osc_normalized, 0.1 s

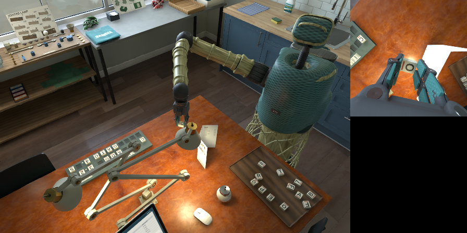R 668 -356 273, -1 1 -100, -40 92 1, 35. Base. Camera 1390 313 1301, -50 -50 -71, -68 73 -3

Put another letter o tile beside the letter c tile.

[0.075, -0.143, -0.059, 0.004, -0.002, -0.067, 0.62, 0.000, 0.000, 0.000]
